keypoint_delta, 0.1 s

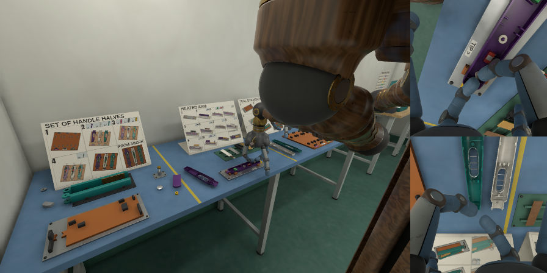R 515 429 1140, 0 100 0, -97 0 22, 12, tips 0 -16 162, 144 0 159, 0 16 162, -146 0 158. L 275 510 873, 0 100 0, -96 0 -29, 5, tips 0 13 163, 121 0 174, 0 -12 163, -126 0 172. Base. Camera 1339, 1 39 92, 100 -2 0

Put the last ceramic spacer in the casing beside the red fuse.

R500500500504500499495500501t500500500i502500498m500500500r500500500 L499503500506501501496501498t500496497i500500500m500506496r500500500 B500500500
